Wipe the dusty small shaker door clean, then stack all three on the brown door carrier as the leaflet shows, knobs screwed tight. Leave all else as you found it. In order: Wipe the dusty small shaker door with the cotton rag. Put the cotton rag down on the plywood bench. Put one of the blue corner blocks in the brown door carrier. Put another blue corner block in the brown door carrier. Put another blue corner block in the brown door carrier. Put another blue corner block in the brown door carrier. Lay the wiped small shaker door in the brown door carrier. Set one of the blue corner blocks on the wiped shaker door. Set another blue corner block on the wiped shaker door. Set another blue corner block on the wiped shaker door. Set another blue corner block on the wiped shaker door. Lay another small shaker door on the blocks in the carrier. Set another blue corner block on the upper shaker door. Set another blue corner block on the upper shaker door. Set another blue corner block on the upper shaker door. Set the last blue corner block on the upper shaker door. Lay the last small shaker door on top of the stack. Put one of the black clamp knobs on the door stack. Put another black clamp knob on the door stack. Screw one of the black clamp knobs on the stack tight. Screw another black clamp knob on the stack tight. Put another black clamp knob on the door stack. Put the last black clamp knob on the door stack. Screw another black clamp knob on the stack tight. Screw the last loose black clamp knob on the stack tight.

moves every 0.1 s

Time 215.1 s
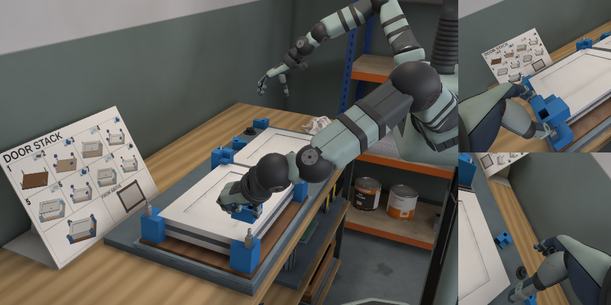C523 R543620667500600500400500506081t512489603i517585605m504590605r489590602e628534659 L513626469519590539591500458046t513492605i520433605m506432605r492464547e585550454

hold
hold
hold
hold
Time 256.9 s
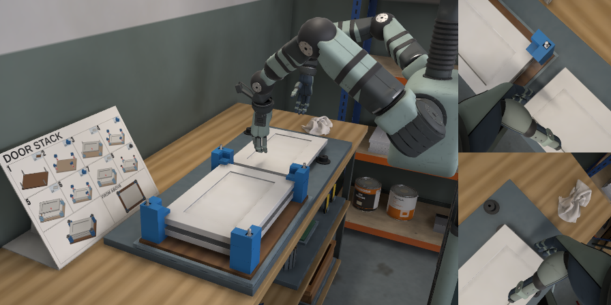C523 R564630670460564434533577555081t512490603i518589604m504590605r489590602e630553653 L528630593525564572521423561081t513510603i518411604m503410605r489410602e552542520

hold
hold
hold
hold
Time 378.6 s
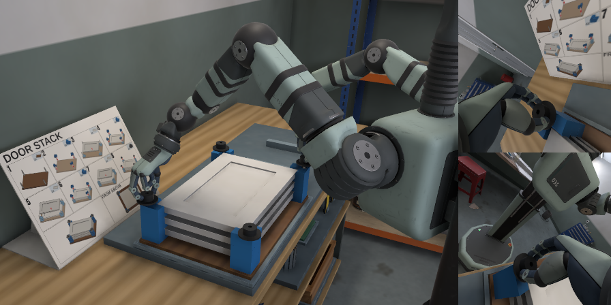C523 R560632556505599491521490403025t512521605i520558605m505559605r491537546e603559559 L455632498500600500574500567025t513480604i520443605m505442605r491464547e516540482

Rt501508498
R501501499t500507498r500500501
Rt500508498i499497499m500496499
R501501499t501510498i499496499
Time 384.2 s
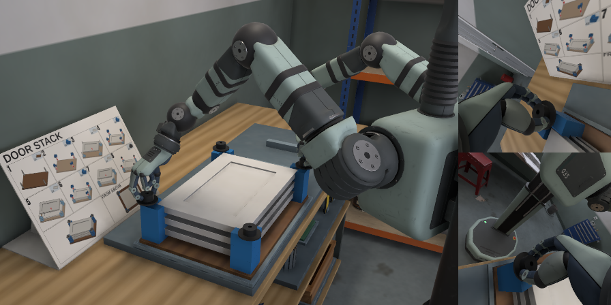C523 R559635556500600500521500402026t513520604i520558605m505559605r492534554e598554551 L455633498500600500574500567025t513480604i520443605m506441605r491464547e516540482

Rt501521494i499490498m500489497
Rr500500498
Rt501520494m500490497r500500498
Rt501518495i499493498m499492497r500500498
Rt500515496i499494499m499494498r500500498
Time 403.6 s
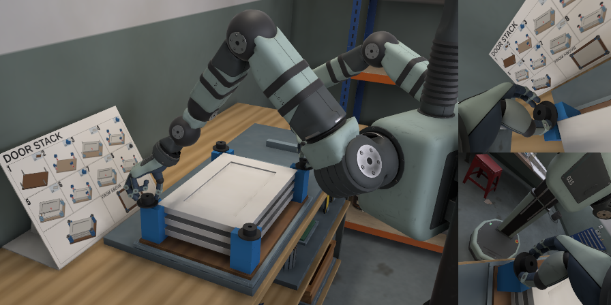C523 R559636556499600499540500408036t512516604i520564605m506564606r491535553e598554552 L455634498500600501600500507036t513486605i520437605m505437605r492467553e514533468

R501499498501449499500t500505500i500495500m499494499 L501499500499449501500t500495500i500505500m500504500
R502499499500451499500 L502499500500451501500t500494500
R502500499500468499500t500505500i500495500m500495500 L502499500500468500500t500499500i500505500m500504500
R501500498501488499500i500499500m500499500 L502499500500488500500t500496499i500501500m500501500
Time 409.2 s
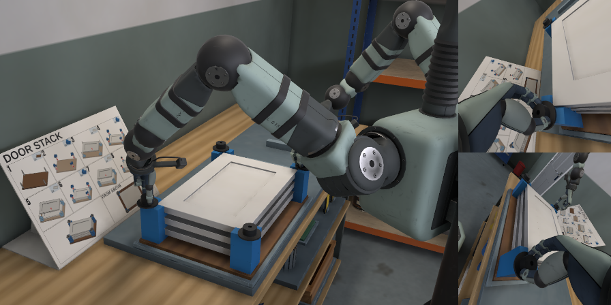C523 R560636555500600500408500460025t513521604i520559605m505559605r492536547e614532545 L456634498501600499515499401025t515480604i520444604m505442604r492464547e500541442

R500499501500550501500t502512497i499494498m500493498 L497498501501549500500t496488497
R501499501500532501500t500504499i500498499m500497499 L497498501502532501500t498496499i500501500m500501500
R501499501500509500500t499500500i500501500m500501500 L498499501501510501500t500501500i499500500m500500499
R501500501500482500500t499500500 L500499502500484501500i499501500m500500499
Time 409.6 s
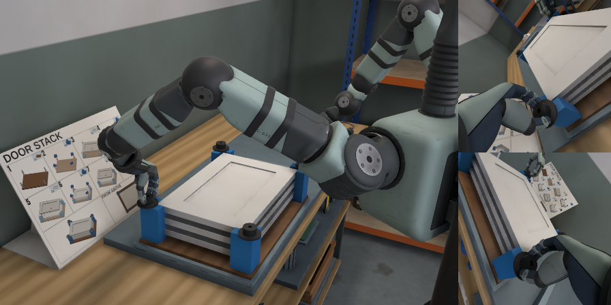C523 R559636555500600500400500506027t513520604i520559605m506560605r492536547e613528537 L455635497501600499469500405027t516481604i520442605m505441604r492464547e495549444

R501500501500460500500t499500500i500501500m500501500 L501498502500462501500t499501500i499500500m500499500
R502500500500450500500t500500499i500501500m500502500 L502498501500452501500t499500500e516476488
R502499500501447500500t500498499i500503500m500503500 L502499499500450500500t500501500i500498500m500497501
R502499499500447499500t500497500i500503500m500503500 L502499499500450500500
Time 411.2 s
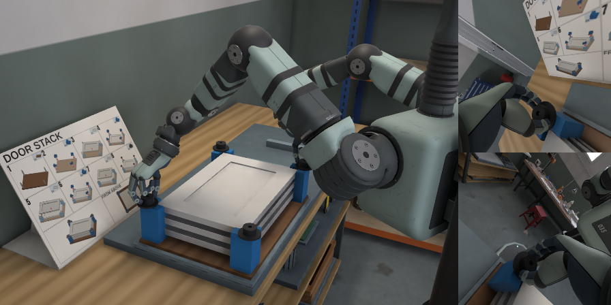C523 R559636556500600499589500454029t513519604i520560605m505560605r492534556e588560544 L454635498500600501574500567029t513482604i520441605m505441604r492466555e514541482

Rt501519495i499491498m499491497r500500497 Lt503470490i499514497m499513496
R502500499500503500500t503527491i498487497m499487495 L501499499500503500500i499512497m499513495r500500498
R503500499500520500500i499489497m500489496 L500499499500519500500t502475491r500500498
R503500499500540500500i498487497m500487496r500500498 L501498498500538500500t501478493i498508498m500512496r500500498
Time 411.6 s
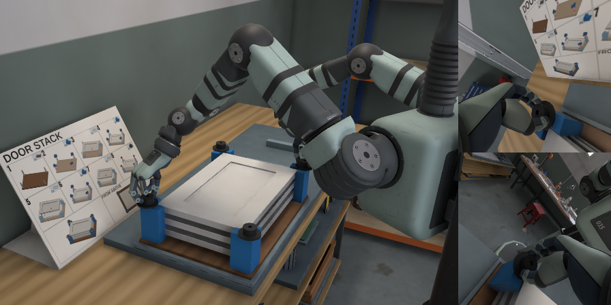C523 R559636556500600499582500443025t512521604i520558605m505558604r492534553e590559546 L455635498500600500581500558023t514479604i520445604m504442604r492466552e514540480

R503499499500550501500t503523492i499489497m500489496r500500498 L501498498500548500500t500481495i499505499m501508498r500500498
R503499499500552501500t504521494i499491498m500490497r500500498 L501499498500551500500t498485496i499504499m501506498r500500498
R502500499500553501500t504517495i499493498m500492497r500500498 L501499498501551500500t497488497i499502499m500504499r500500498
R502500499500553501500t504514496i499495499m500494498r500500498 L500499498501551500500t497492498i499501500m500503499r500499498
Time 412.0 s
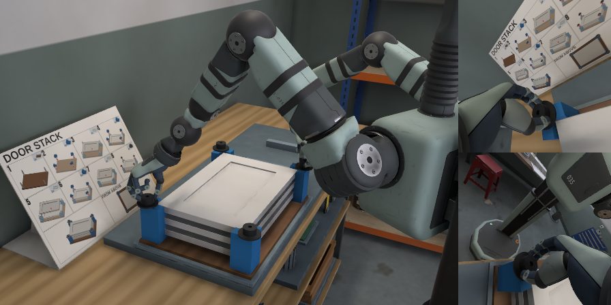C523 R559636556499600500522500402025t511521604i520558605m505558605r492534550e600552552 L455635498500600500599500490024t515480604i520444605m505442605r492466549e512532464

R502500500499554501500t504511497i499496499m500495498r500500498 L500499499501551500500t496493499i499500500m500502500
R502500500499554501500t504510498m500495499r500501498 L500499499501551500500t496492498i500501500m500503499
R502500500500553500500t504511498 L499499499501552500500t496490498i500503499m500504499r500499499
R502499500500553500500t504514497i499494499m499493498 L499499499501552500500
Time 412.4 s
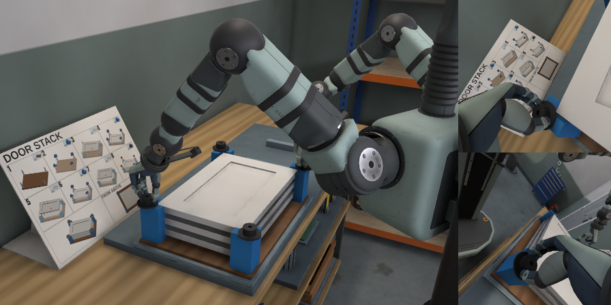C523 R559636556500600500446500416026t512520604i520558605m506559605r492534548e609540550 L455635498501600500566499425025t514481605i520444605m505442605r492465548e505535445

R502499500500553501500t504515496i499493498m499492497r500501499 L498499500501552501500t497489497
R501500500500553501500 L498498500501551501500
R501500500500553501500t503514497 L498498500501551500500t496488497
R501499500500550501500t502511498i499494499m500494499r500501500 L498499501501549500500t497490498
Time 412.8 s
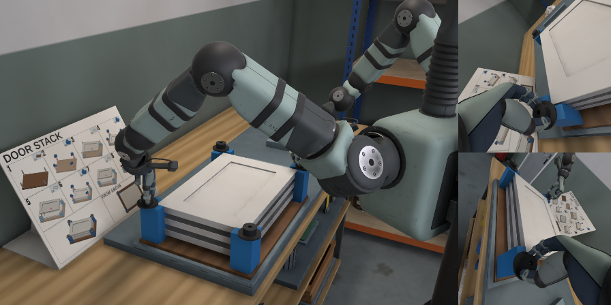C523 R559636555500600500402500478025t513521604i520559605m505558605r492535547e613530542 L456635498501600499496499400025t515481604i520444605m505443605r492464547e498544442

R501499501500533501500t501504500i500498500m500498500r499500500 L498498501502532501500t499497500i500501500m500501500
R502500501500511501500t499500500i500501500m500501500r500499500 L498499501501511501500t500501500i499500500m500499500
R502500501500483500500t500500499r500499500 L499499502500484501500i499500500
R502500501500461499500t500500499i500501500m500501500 L500499502500462501500t498501500e512480488
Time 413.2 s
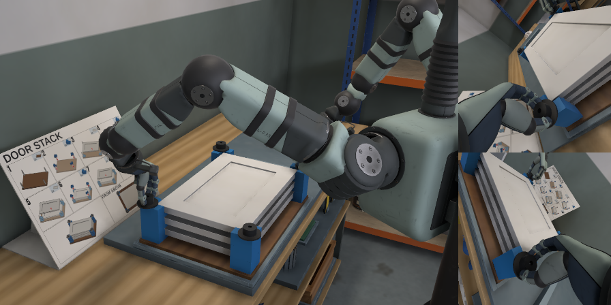C523 R559636556500600500400500496028t512519604i520560605m505560605r492535547e613529539 L455635498501600499479499402028t516483605i520442605m505442605r492464547e496547444

R502500501500450499500t500499500i500501500m500501500 L502498500500452500500t499500500i500500499m500499500
R502499499500448500500t500498500i500503500m500503500 L503498499500450500500t500501500i501498500m500497500
R502500499500448500500t500497500i500503500m500503500 L502498499500450501500t501502500i501496500m500496500
R502500499500447500500 L501499499500450501500t501502499i500497500
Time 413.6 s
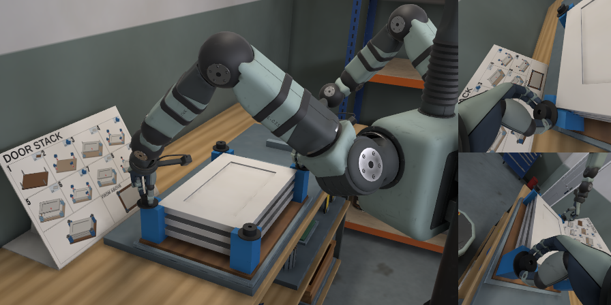C523 R559636556500600500423500436032t512518604i520563605m505562605r492535547e611537549 L455635498501600500541499409032t514485605i520441605m505440605r492464547e503537442

R501500499500447499500t500498500i499500500r500500502 L501499500499450501500t500501500i500497500m500498500r500501502
R501500499500448499500i500499500r500499505 L501499500499449501500t499500500r500501504
R502500500500449499500r500500505 L501499500500450501500t498499500i500498500m500499500r500502505
R502500499500448499500i501500500r500499505 L501499500500450501500r500501505
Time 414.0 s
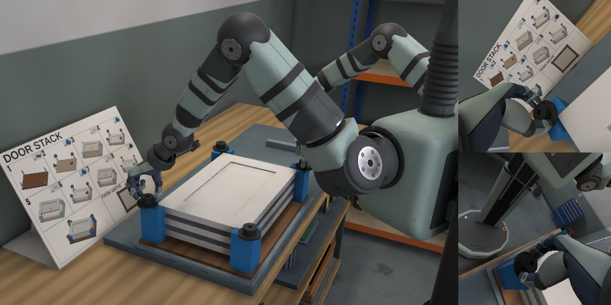C523 R559636556499600499502499400035t512516604i520563605m505563605r492534551e602549553 L455635498500600500595500470036t514486605i520438605m505437605r492466551e510532457

R502499499501448499500r500500504 L501499500500450500500r500500504
R502499499501448499500t500501500i500499500m501498500 L501499499500449500500t499498500i499501500m500501500r500500503
R501499498500448499500t500504500i500495500m501495500 L501499499500448501500t500495500i500504500m500505500
R501500499500451499500m500495500r500500501 L501499500499451501500t500495500
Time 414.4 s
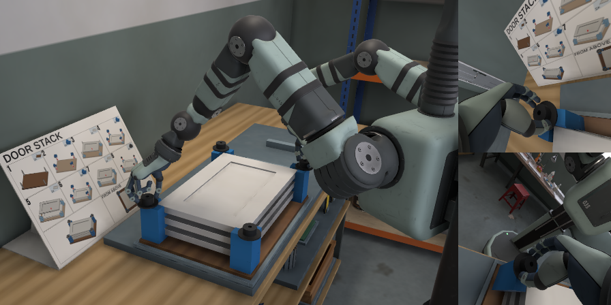C523 R559636556500600499572500430032t512517604i520562605m505561605r492534555e593559549 L455634498500600501590500543033t513484605i520438605m505438605r492466555e514537476

R502500499501468500500t500504500i500495500m500496500 L502500500500468500500t500501500i500503500m500505500
Ri500499500m500498499 L502500500500487500500t500498500i500499501m501500500
R502499499t501513497i499494498m500493497r500500498 L502499499t501488497i499504499m500505498r500500499
Rt502523493i498489497m500488495 Lt502478494i499508498m500509497r500500497
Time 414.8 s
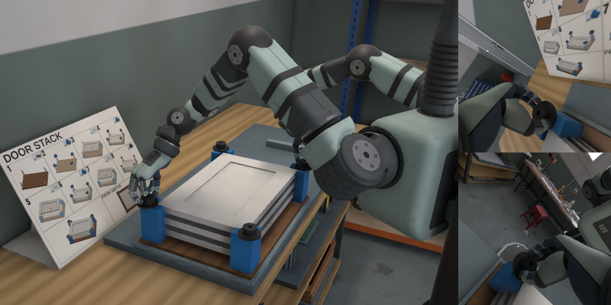C523 R559636556500600500589500454028t513519604i520559605m505559605r492534556e588560544 L455635498500600501574500567030t512483605i520440605m505441605r492466555e514542482

R502500500500500500500t502523493i498489497r500500497 Lt501483496i499506499m500507498
Ri498489497m499488496 Lt501483496i499506499m500509497
R502499499500503500500t502520494i499490498r500500498 L500498499500503500500m499510497r500500498
R503499499500520500500t502518495i499491498m500490497r500500498 L500498499500519500500t501481495i499507499r500500498
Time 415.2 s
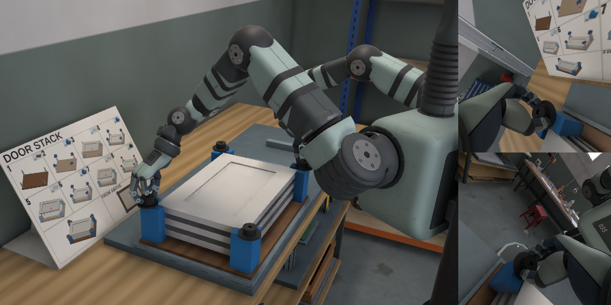C523 R559636556500600500588500452024t512521604i520557605m504558605r492534552e589560544 L455635498500600500575500566025t513480604i519443605m505442605r492466552e514541482

R503500499500540500500t502516495i499492498m500491497r500500498 L501499499500538500500i499506498r500500498
R503500499500550501500t502514497i499494499m500493498r500500498 L501499499501548500500t501480494r500500498
R502499499499552501500t502512497i499495499m500494498r500500498 L501499499501551500500t500482495i500504499m501508497r500500498
R502500500499553501500t503511498i499496499r500500498 L501499499501551500500t499484495i500504499m501507497r500500498
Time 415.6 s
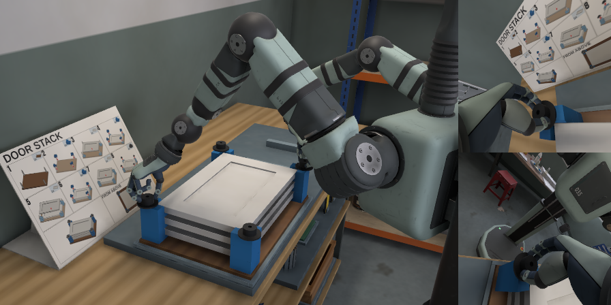C523 R559636556500600499539500408025t511520604i520557605m505558605r492534550e597555552 L455635498500600500600500508025t514480604i519444604m504443605r492466549e513533468

R502500500500553501500t503510498r500501498 L500499499501551500500t499484496i500504499r500499498
R501499500500553501500t503509498i499496499m500494498e524471499 L500499499501551500500t498485496m500507498e479504448
R501500500500553501500r500501499 L500498500501551500500
R502500501500553501500t502510498i499495499r500501499 L500498500500552500500r499499499
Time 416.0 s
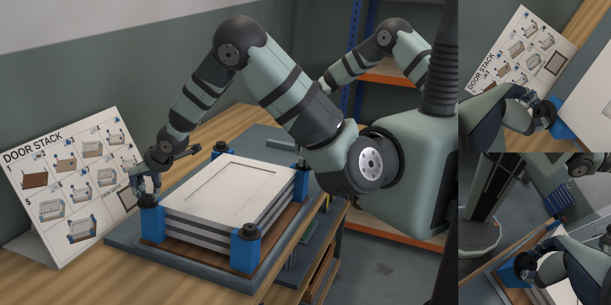C523 R559636555499600500463500407026t512520604i520558605m505558605r492535548e607543552 L455635498501600500579499438025t514481604i520444605m505443605r492465548e507534448

R502499501500553501500t502511497m500493498 L500498500501551500500
R501499501500553501500t502513497i499493498 L499498501501551500500
R501500501500553501500t502512497m500492498 L499498501501552500500
R501499501500553501500 L499498501501552500500t497486497i499503500m500506498r500499500
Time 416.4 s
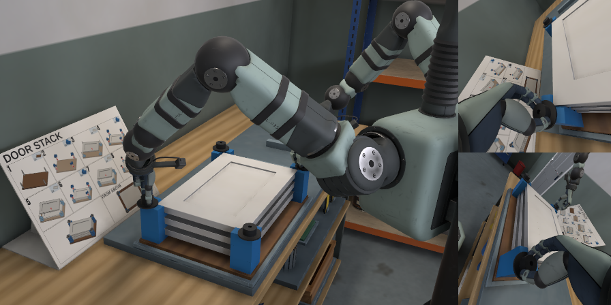C523 R559636555499600500408500461025t512521604i520558605m505559605r492536547e614533545 L455635498501600499515499401025t514481604i520444605m505443605r491465547e500542441

R501499501500549500500t501510498i499494499m500494498 L499498501502549500500t497489497m500504498
R502499501500532501500t500504499i499498499m500498499 L499498501501533501500t499496499i500501499m500502499
R502500502501510501500t499500500i499500500m500501500 L500499501501511501500t500501500i500500499m500499500r500501500
R502500502500483500500t500499500i500501500 L501499501500483501500
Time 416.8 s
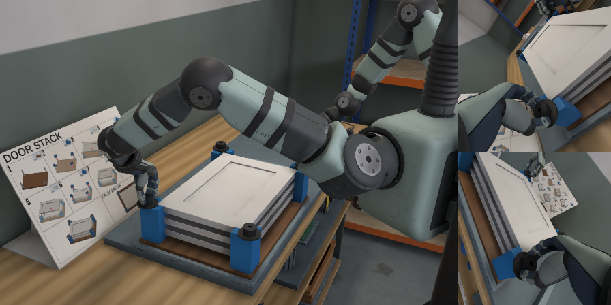C523 R559636555500600501400500506027t513520604i520559605m505559606r492536547e613528538 L455635498501600500469500405027t515482604i520442605m505443605r491464547e495549444

R502500501500460499500m500501500 L501498501500462500500t499501500i499500500m500499500
R502500500500449499500t500499500i500501500m500501500 L502498500500452500500t500501500m500498500
R502500500500447500500t500498500i500502500m500503500 L502499499500450500500t501502500i500498500m500497500e516479494
R502499499500447500500t500497500i500503500m500503500 L502499499500450500500t501502500i501497500m500497500
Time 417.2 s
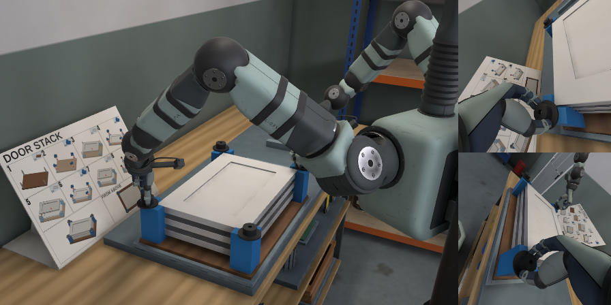C523 R559637556500600500418500443030t513518604i520562605m505561606r492536547e613535548 L455635498501600500532500405031t514485605i519441605m505441605r491465547e501540441

R502499499500447499500 L502499499499450501500
R502500499500448499500m500502500r500499501 L502499500499450501500t500501500i500499500
R502500500500448499500t500499500m500501500r500499504 L501499500499450501500t500499500i500499500m500498500r500501503
R501500500500448499500r500498505 L501499500500450501500t499499500i500498501r501502505
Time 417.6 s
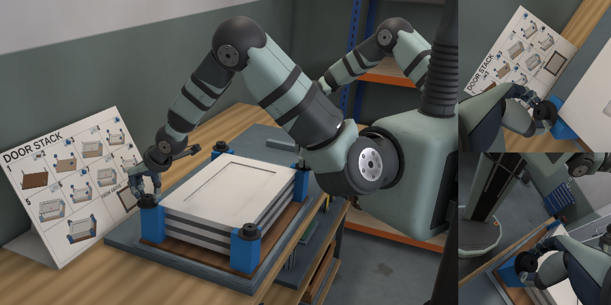C523 R560636556499600500472500404035t512516604i520564605m505564606r492535548e605546552 L455635498501600500583499445035t514486605i520439605m505439605r491465547e508533452

R501500499500448499500r500499505 L501499500500449501500r501501506
R502500498500449499500r500499504 L501499499500449500500m500499500r500501505
R502499498500448499500t500501501i500498500m500498500r500500504 L501499499500449500500t499498500i500501500m500501500r500500504
R502499499501449499500t500504501i500494500m500494500 L501499500499450500500t499495500i500505500m500504500
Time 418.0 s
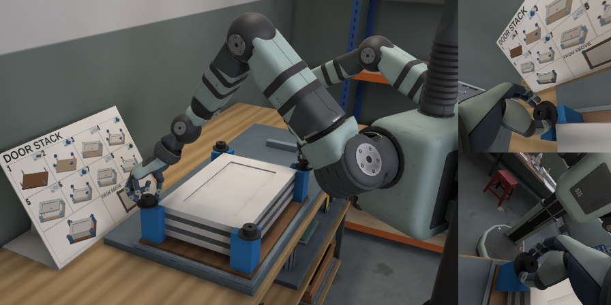C523 R560636556500600499557499418035t512516604i520564605m505564606r492534554e595557551 L455635498500600501597500526035t513485605i520437605m505437605r492467554e514535472

R501499499501451499500t500505500r500500501 L501499500499452500500t499495500i500506500
R501499499500468499500t500503499i499498499m500498499 L502500500500468501500t500499500m500504500
Rt501510498i499496499m500495498r500500498 L502500500500487501500t501497499i499501499m501500500
R503500499t501514496i499494498m500493497r500500497 Lt501489498i499503499m500503499r500500499
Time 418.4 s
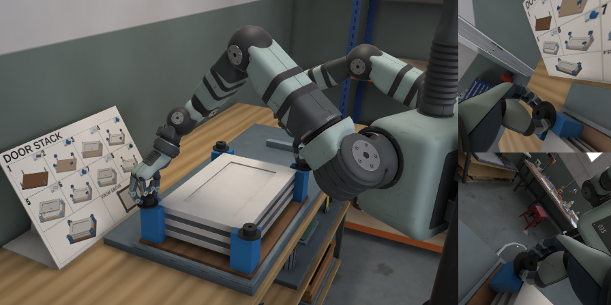C523 R559636556500600499588499453028t513519604i520559605m505560606r492534555e589560544 L455635498499600501574500567028t512483605i520443605m505441605r492466555e514542482

R503500499501500500500t501515496i499492498m500491497 Lt502480495i499507498m500507498r500500497
Rr500500498 Lt502475492i499511497m499511496
Rt501516496i499493499r500500498 Lt502478493
R503499499500503500500t500514497i499494499m500493498r500500498 L501498499500502500500r500500498
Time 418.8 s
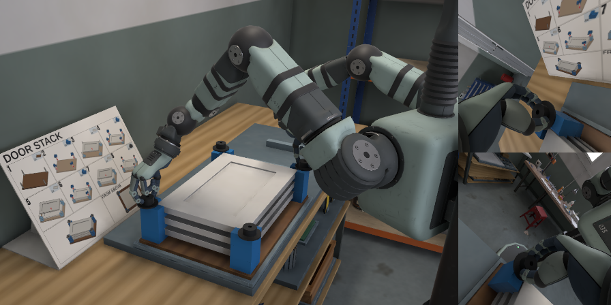C523 R559636556500600500589499454025t513521604i520558605m505559605r492534552e588560544 L455635498500600500574500567024t513479604i520444605m505442605r492466553e514542482

R503499499500520501500r500500498 L501498498500519500500t502481494m500509497r500500498
R503500499500540501500t501513497i500495499m500494498r500500498 L501499498500538500500t501483495i499508498r500500498
R503500499499550501500t502512497r500500498 L501499498501548500500t500485496i499506498m501506498r500500498
R502500499499552501500t503511497i499497499m500494498r500501498 L501499499501551499500t499486497i499505499m500504499r500500498
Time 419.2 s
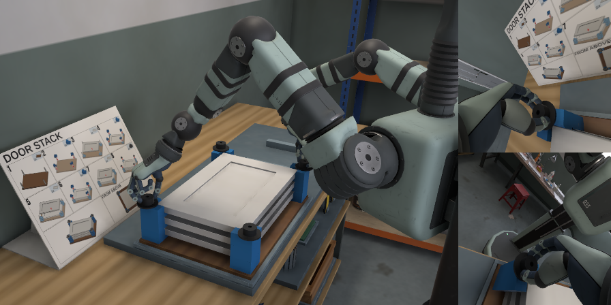C523 R559636556500600499557500418025t511520604i520557605m505559605r492534549e595557550 L455635498500600500596500527024t514480604i520445605m505443604r492466550e514535473

R502500499500553501500t503512497i499497499 L501499499500552500500t498487497m500504499r500499498e485490452
R501499499500553501500i499496499r500501499 L501499499501551500500t498488497i499504499
R501499500500553501500t503514497i499495499m500492498r500501499 L500499499501551500500m500503499r500499499
R501500500500553501500t503515496i499494498 L500499499501551500500t498489497r500499499
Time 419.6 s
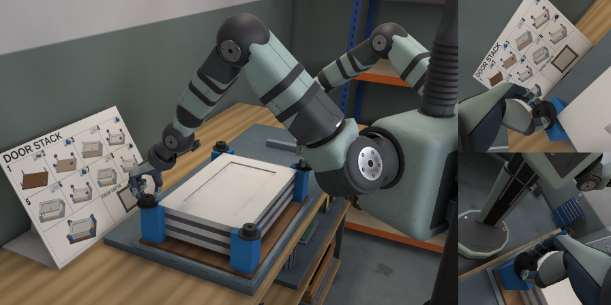C523 R559636556500600500492500400025t511521604i520558605m505559605r492535548e605546552 L455635498501600500593499462025t514480604i520444605m505442605r492466548e508533452

R501500501500552501500m500492497r500501499 L500499499501551500500
R501499501500552501500t503511497i499495499m500493497 L499499500501551500500t497487497i500505499m500504499r500499499
R501499501500552501500t503513497i499494499m500492497 L499498500501551500500t497486497i500506499m500505499
R501499501500552501500t502515496i499492498m500491497 L499498500501551501500t497484496
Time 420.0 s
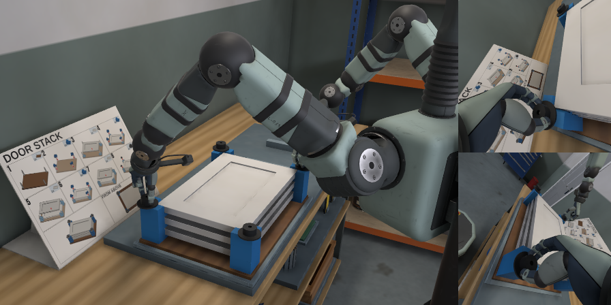C523 R560636555500600500418500443025t513522604i520559605m505560605r492536547e612535547 L455635498502600500533499406025t514481604i520444605m505442605r492464547e501540441

R501499501500552501500i499491498m500490497 L498498501501551501500t497485496
R501499501500550501500t501512497i499493499m500492498 L498498501501550500500t497489498i499505499m500504499
R501499502500532501500t501504499i499497499m500497499 L498499501501533500500t499496499i499502499m500501499
R501499502501510500500t500499500i499500500m499500500 L498499501501511501500t499500500i499500500m500499500
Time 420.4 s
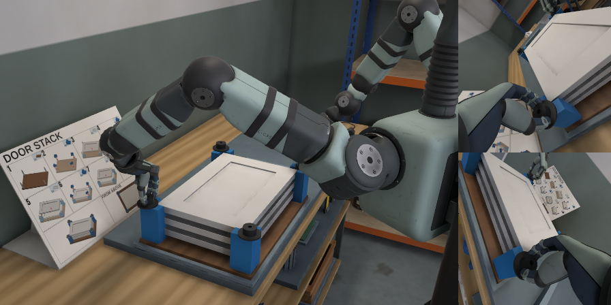C523 R560637555500600500400500506025t512522604i521559605m505560605r492536547e613528537 L455635497501600499470500405025t515481605i520443605m505442605r492464547e495549444

R501500502501483500500i499501500m500501500 L500499502500483501500t499501500i500500499
R501500501500461499500t500499500 L501499501500462500500t499501500m500499500
R502500501500449499500i500501500m500502500 L502498500500452500500t499500500i500499500
R502500500500446500500t500498500i500503500m500503500 L502498499500450501500t500501500i500497501m500497500
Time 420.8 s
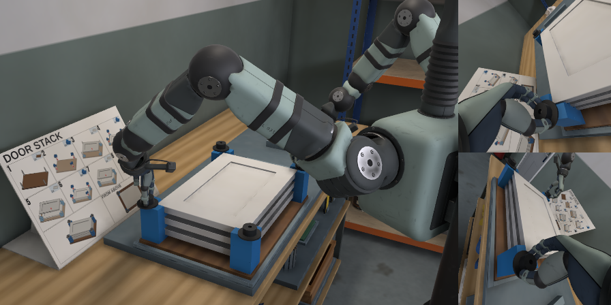C523 R559637556500600501408500461029t513520604i520561605m505561605r492536547e614533545 L455635498501600500514500401030t513484605i520442605m505441605r492464547e499542441

R502500499500446500500 L502499499499450501500t501502499i500496500m500496500e516480504
R501499499500447500500m500501500 L501499499499450500500t501502499
R501499499500448499500t500497500r500499502 L501499500500450500500
R501500499500448499500r500499504 L501499500500449501500t499500500i500498500r500501502
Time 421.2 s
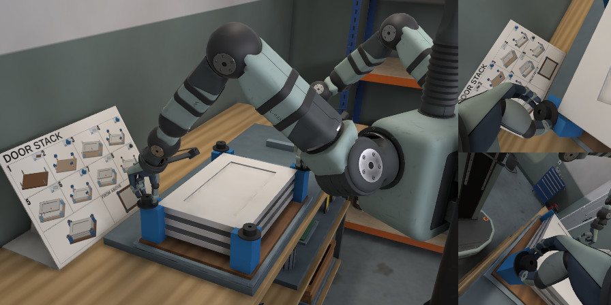C523 R559636556499600500463500407033t513518604i520563605m505563605r492536547e607543551 L455635498501600501578499437036t514486604i520439605m505437605r492464547e506534446

R502500500500448499500r500499504 L501499500499450501500m500499500r500501504
R502500500500448499500r500499505 L502499500499450501500r500501504
R502500499500448499500r500499504 L502499500500449501500r500501505
R501499498500448499500t500501500i500499500m500498500r500499504 L501499499500449500500t499499500i500501500m500501500r500501505
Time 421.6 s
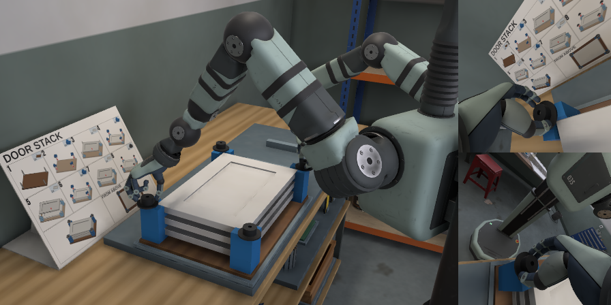C523 R559637556499600499531500405035t513516604i520563605m505563605r492534552e598555552 L455635498500600500600500498036t513486604i520437605m505436605r492465551e512534467

R501499498501449499500t500504500i500495500m500495500 L501499499500449500500t499495500i500504500m500505500
R501500498501451499500m500495500 L501499500499451500500
R502500499501468499500t500504500i500495500m500496500 L502500500499468500500t500495500i500504500m500505500
R502500499500488499500t500502500i500499500m500498499 L502500500500488501500t501498500i499500500m500500499
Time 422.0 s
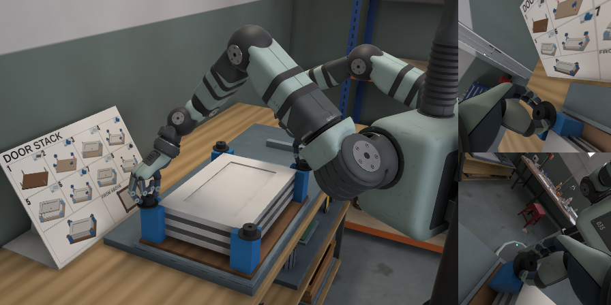C523 R559637556500600499586500450028t513519604i520559605m505559606r492534555e589560544 L455635498500600500577500564030t512483604i520441605m505441605r492466555e514542481

R503499499500498500500t500511498i499495499m500494498r500500499 Lt501490498i499503499m500503498r500500499
Rt501521494i499490497m500489496r500500497 L502498499500500500500t502484496i499505499m500506498r500500497
Rt502524492i499489497m500488496 Lt501489497i500504499m500504499
R502500500t502521494 L501500499t501486497i499505499m500507498
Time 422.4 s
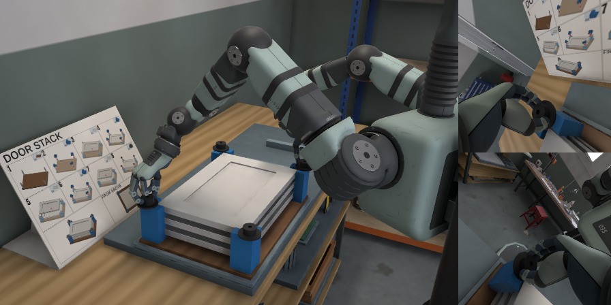C523 R559637556500600499589500454025t513520604i520557605m505558605r492534554e588561544 L455635498500600501574500567025t513480604i520443605m505441604r492466553e514542481

R503506500t501518495i499492498m500490497r500500498 L501506499t501484496i499506499m500508498r500500498
R503513500500502500500t501516495m500491497r500500498 L501513499500502500500t501481494i499507498m500509497r500500498
R502515500500515500500t501516496i499494499r500500498 L501515499500515499500t502478493i499508498r500500498
R501511500499530500500t501516496m500493498r500500498 L501511500499530499500t502476492i499509498m499509497r500500498
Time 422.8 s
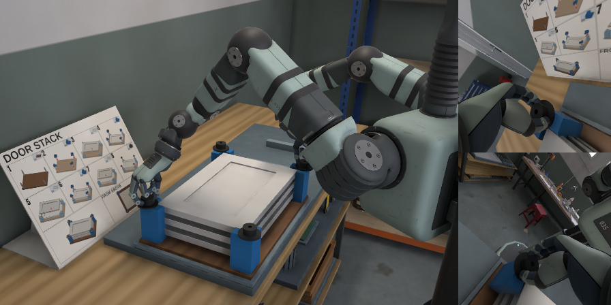C523 R560638556499600500584501446024t511519604i520555604m505556604r492534551e589561545 L455636498499600501580500560024t514480604i519444604m505443604r492466551e513542481

R501510500499538500500t503519495i499495499m500492498r500500498 L501510500499538499500r500500498
R500509500499540500500r500500498 L500511500499540499500r500499498
R499509500499540500500t506519496r500501498 L500512499499539499500t500478493i499508498
R499509500499541500500 L500511499499540499500
